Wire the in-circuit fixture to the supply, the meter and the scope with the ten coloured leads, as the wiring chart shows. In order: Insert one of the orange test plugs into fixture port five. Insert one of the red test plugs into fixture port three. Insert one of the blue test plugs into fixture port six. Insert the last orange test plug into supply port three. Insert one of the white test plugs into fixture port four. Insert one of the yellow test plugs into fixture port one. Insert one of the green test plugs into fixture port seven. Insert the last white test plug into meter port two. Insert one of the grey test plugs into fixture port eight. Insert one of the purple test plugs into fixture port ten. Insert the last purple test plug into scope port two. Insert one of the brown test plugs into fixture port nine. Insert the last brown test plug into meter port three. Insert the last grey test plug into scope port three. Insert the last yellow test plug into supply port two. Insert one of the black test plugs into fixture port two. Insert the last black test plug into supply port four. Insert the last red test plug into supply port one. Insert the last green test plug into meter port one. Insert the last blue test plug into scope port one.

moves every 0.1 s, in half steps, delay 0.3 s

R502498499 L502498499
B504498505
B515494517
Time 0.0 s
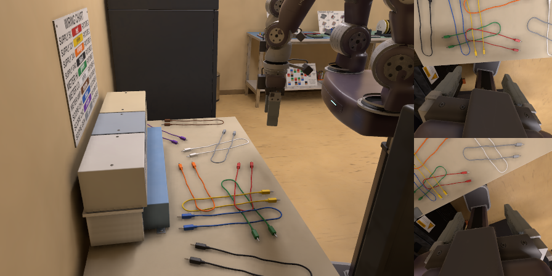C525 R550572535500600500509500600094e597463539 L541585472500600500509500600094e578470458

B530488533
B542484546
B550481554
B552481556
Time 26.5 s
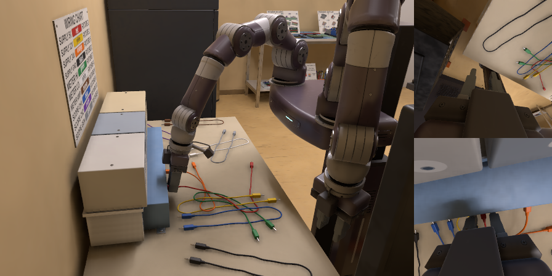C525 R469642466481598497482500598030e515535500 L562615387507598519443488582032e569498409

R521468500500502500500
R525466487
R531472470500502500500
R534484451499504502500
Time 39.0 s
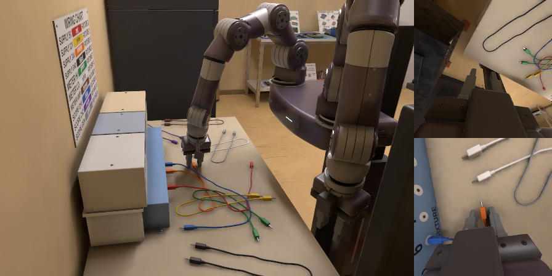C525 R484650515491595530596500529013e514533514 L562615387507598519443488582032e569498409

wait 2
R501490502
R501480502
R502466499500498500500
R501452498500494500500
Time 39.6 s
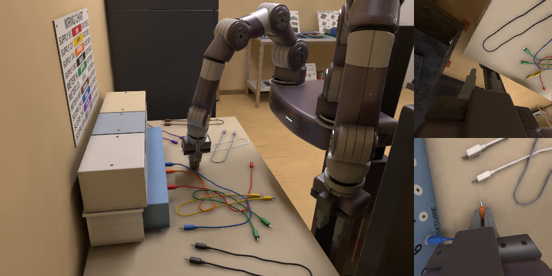C525 R484650515491595530596500529011e514532514 L562615387507598519443488582032e569498409

R500438485498488499500
R498428471497478497500
R495424454496464495500
R493424440494454493500
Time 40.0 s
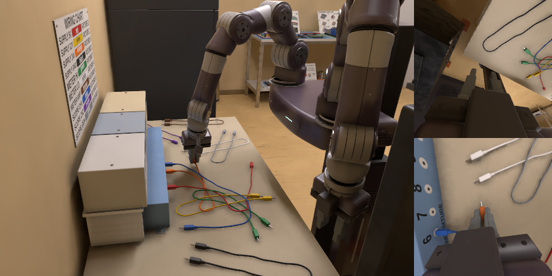C525 R484642514490595529595500532011e517524515 L562615387507598519443488582032e569498409

R493424429494446493500
R491424426495442495500
R490424422495440497500
R492432419496440499500
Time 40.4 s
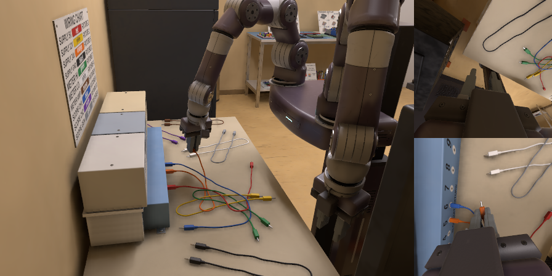C525 R483627504486596523584499554011e521514514 L562615387507598519443488582032e569498409

R491448411496438501500
R491468409499440502500
R489484401499440504500
R488500399498442507500
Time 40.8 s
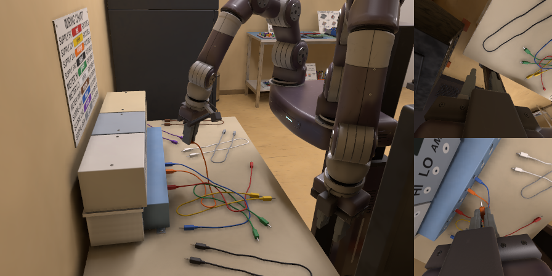C525 R480612487480597513553500585011e527506512 L562615387507598519443488582032e569498409

R484512405498446509500
R479518417500454508500
R469522436500466506500
R465524456497478505500
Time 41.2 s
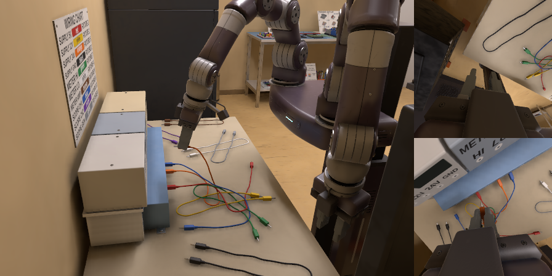C525 R478608466474597503510500599011e528508505 L562615387507598519443488582032e569498409

R464520477497490503500
R466514491
R477508498
R488502501
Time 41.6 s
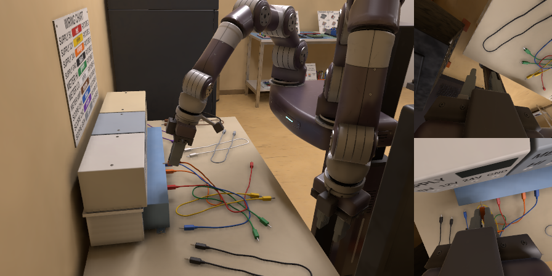C525 R472613451470595496484499599011e525518497 L562615387507598519443488582032e569498409

R494498502
hold
hold
hold
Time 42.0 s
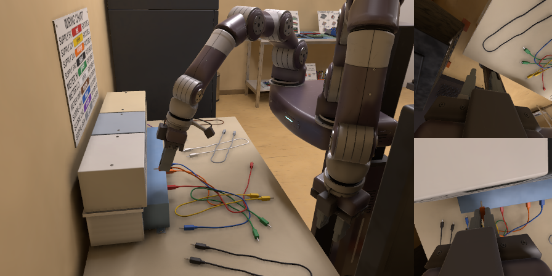C525 R466615449470595495483500598011e522523496 L562615387507598519443488582032e569498409

hold
R494498502499498502500
R488500501499498504500
R486500502499500504500
R488498501
R487498499
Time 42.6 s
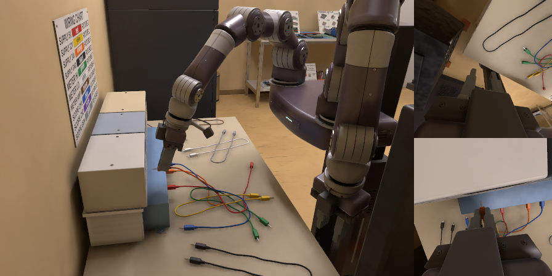C525 R465615449469595494482500598011e521524497 L562615387507598519443488582032e569498409

R487498499
R485498498
R483496499
R479496500
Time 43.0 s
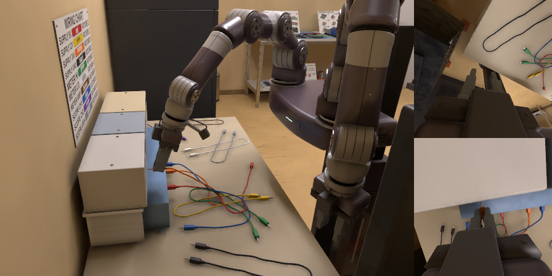C525 R461616449468594494482500598011e520526496 L562615387507598519443488582032e569498409

R479496500
R477498498
R475498499
hold
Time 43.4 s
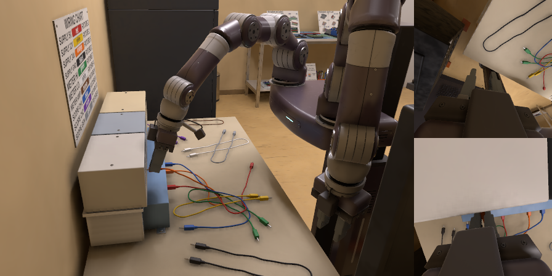C525 R459616448469595494482500598011e518528496 L563615387507598519443488582032e569498409

hold
R490498501
R499498502
hold
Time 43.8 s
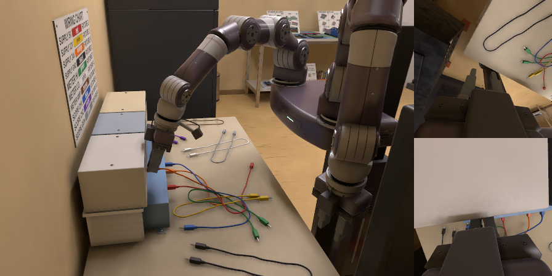C525 R458616448469595494482500598011e517529496 L563615388507598519443488582032e569498409

hold
hold
R501498504501500502519
R503498503
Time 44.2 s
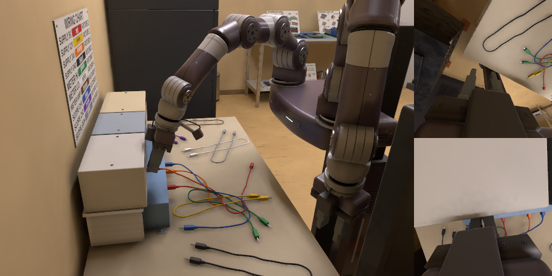C525 R458616448468595494482500598011e518528496 L562615387507598519443488582032e569498409

hold
hold
hold
hold
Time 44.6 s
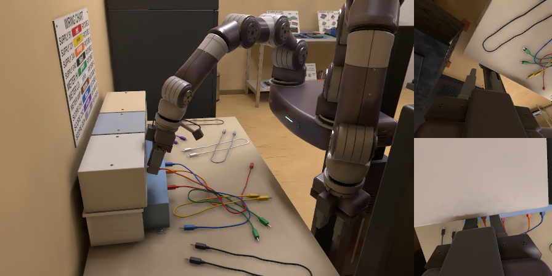C525 R458616448468594494482500598030e518528496 L562615387507598519443488582032e569498409

hold
R507492502
R512486505
R522478512
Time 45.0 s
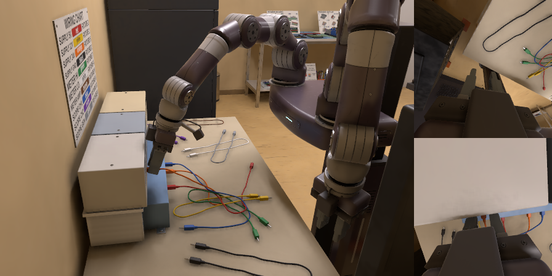C525 R458616448468594494482500598030e518528496 L562615387507598519443488582032e569498409

R534472524500498500500
R545474541500496500500
R554480558501494498500
R559488575501492498500
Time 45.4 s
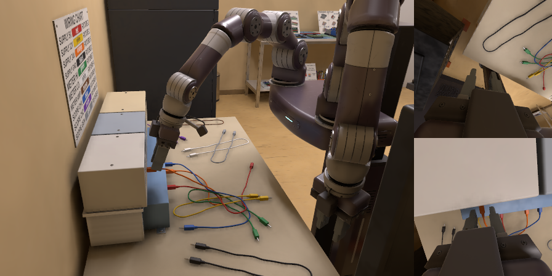C525 R463612450467594494481500598030e521521498 L562615387507598519443488582032e569498409

R560494587501490498500
R564498594501490498500
R565500596501490498500
R562500595501488498500
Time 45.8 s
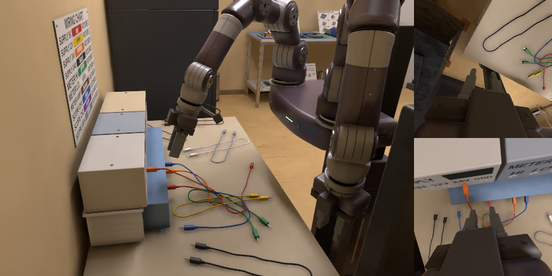C525 R475609465468594492475500597030e528507507 L562615387507598519443488582032e569498409

R560500595501488498500
R550508596502490499500
R535516596504490499500
R515528596503490497500
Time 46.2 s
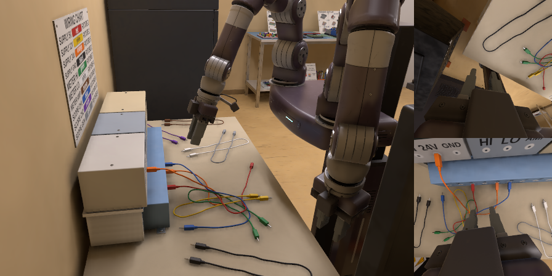C525 R487609482470595489468500595030e534500516 L562615387507598519443488582032e569498409

R498538594501490498500
R481548595502490499500
R473552595502490499500
R470552594502490499500
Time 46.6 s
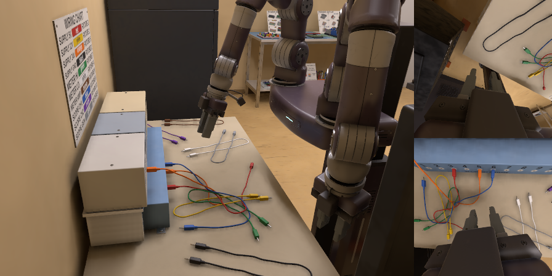C525 R492615505472595487459500591030e536498529 L562615387507598519443488582032e569498409

R472552591502490501500
R475554582501490502500
R480554568501492502500
R484550546502496501500
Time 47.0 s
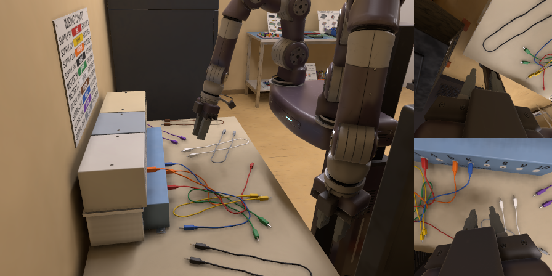C525 R486626524474595485452501588030e526507539 L562615387507598519443488582032e569498409

R491544527
R497532513
R500520506
R499510502
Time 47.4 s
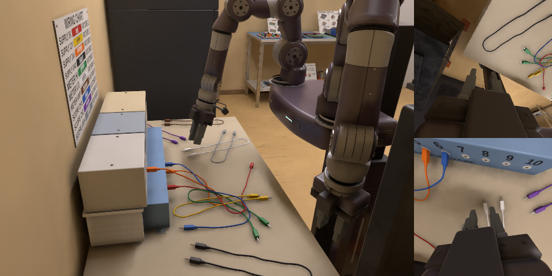C525 R483638534474595484448501585030e520517546 L562615388507598519443488582032e569498409

R501502502
hold
hold
hold
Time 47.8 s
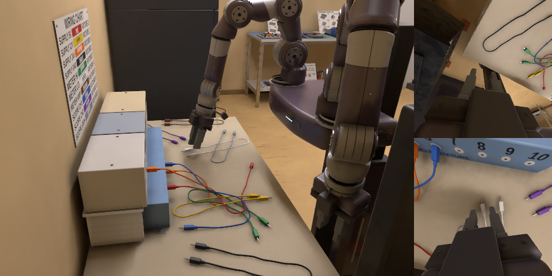C525 R483641535474595484448500586030e519520546 L562615387507598519443488582032e569498409

R499516498
R497532497
R498532499
R501526502
R502518501
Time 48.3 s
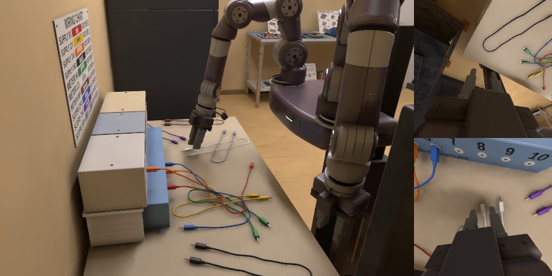C525 R483643534474595484448500586030e519523545 L562615387507598519443488582032e569498409

R502512501
R501510502e509514502 Le499500498
R501508502
hold
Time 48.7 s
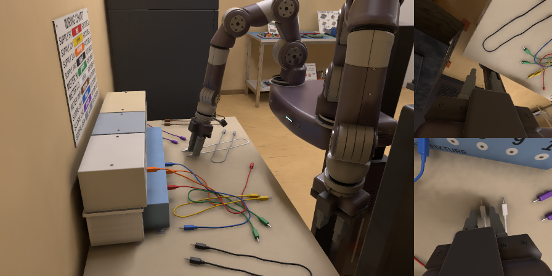C525 R482648534474595484448500586030e518527545 L562615387507598519443488582032e569498409

hold
R501498502498500501470
hold
R502500501500500500500
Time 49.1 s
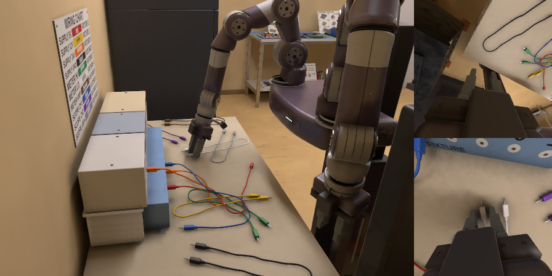C525 R482650534474595484448500586030e519529545 L562615387507598519443488582032e569498409

hold
hold
hold
R502492501
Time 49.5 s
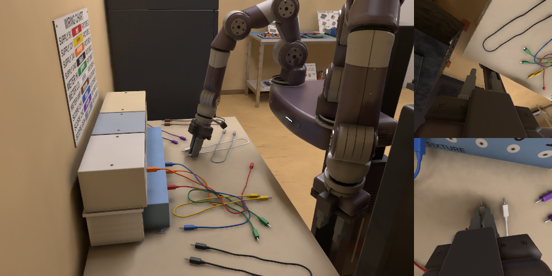C525 R482650534474595484449500586011e519529545 L562615388507598519443488582032e569498409

R502480501
R500466500
R503454495500502500500
R503442481500504500500
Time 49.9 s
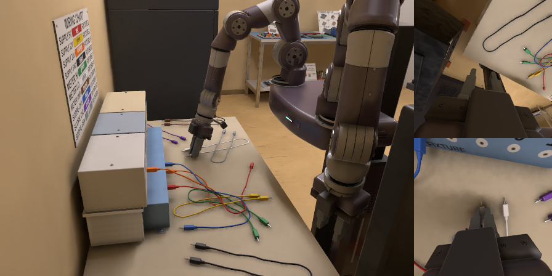C525 R483649534474595484448500586011e520527545 L562615387507598519443488582032e569498409

R503434466500506500500
R503434445499510498500
R505438430498514499500
R506440417498514499500
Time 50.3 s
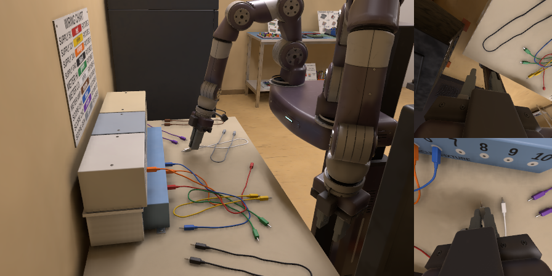C525 R483638531473595485450499587011e523516542 L562615388507598519443488582032e569498409

R504446410498516499500
R499456407500516500500
R492464405498516501500
R485476404498516499500
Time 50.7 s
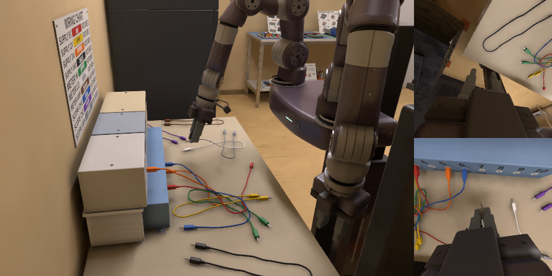C525 R483624515472595488460500591011e527506532 L562615387507598519443488582032e569498409

R480490406498516501500
R478512415498516501500
R480530429496514501500
R483550449497510503500
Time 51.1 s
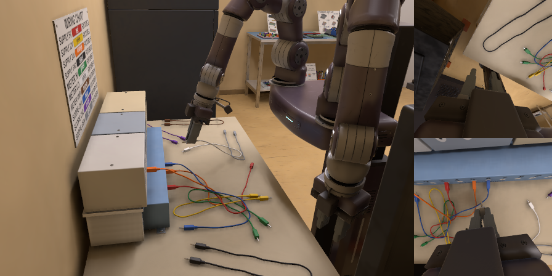C525 R481618495471595492472499596011e527505519 L562615387507598519443488582032e569498409

R486564466499508502500
R491566482
R492560494498502501500
R496548499
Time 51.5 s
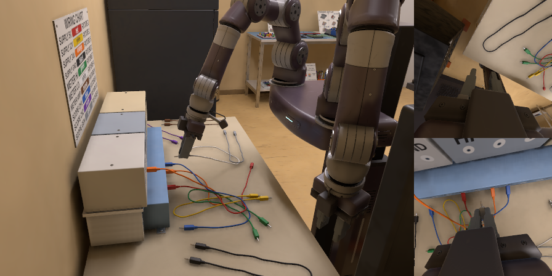C525 R476627480469595495481499598011e524518510 L562615387507598519443488582032e569498409

R497536503
R499522502
R501512502
R501504502
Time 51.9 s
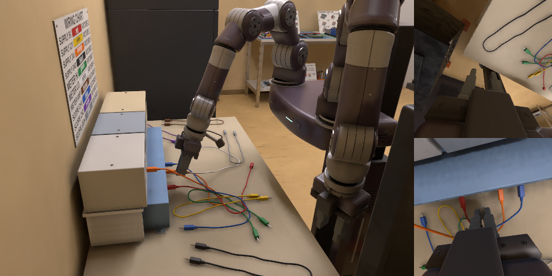C525 R475639478469595495483500599011e521527507 L562615387507598519443488582032e569498409

hold
hold
hold
hold
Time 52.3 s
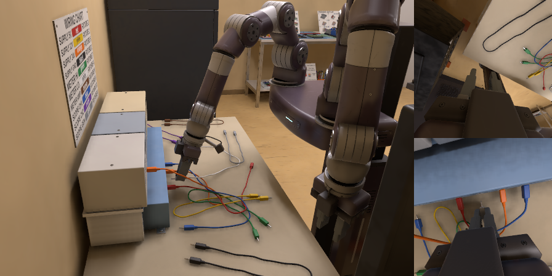C525 R474642478469595495483500598011e521529507 L562615387507598519443488582032e569498409

R494496502499498504500
R487496499498498509500
R485498500
R487498499
R487498499
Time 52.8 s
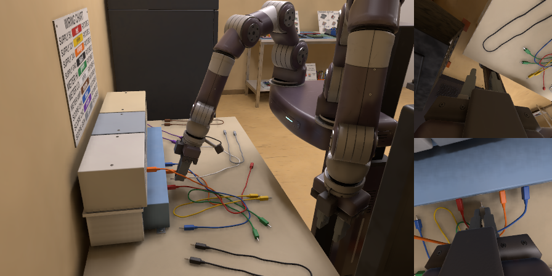C525 R473641478466594494482500598011e522530508 L562615387507598519443488582032e569498409

R485498498
R485498498
R481496499
R479496498
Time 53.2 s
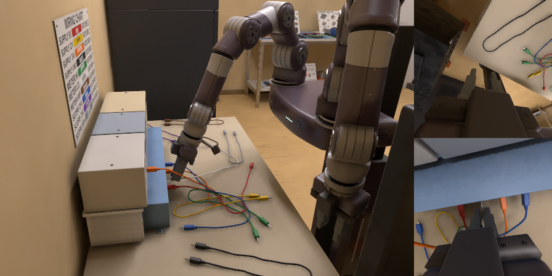C525 R470642478466594494482500598011e520531508 L562615387507598519443488582032e569498409

R479496498
R476496496
R474496497
R479496498
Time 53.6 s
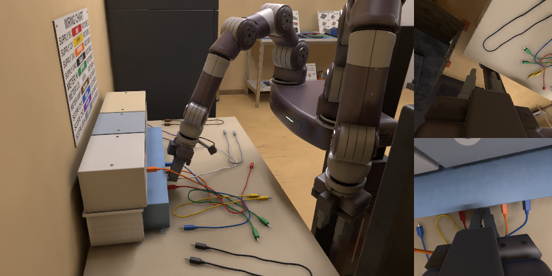C525 R468642477467594494481500598011e517531507 L563615387507598519443488582032e569498409

R481496499
R487496499
R496496501
hold
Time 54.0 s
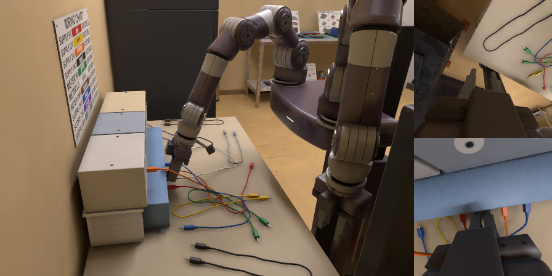C525 R467642477468594494481500598011e516531507 L563615387507598519443488582032e569498409

R496496501
hold
hold
R501496502499500502519
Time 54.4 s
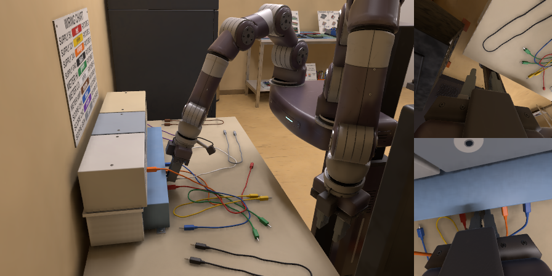C525 R467642477467594494482500598011e517531507 L562615387507598519443488582032e569498409

R502498501
hold
hold
hold
